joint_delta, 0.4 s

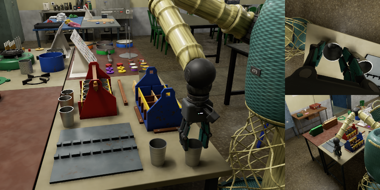R joints 115 4 63 112 107 60 9, 527 193 889, 0 -1 -100, 100 -2 0, 54. Torso joints 608. Base. Camera 808 785 1337, -17 -90 -41, -98 20 -1

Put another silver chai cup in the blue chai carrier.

R543533545509555546472495 B500500500
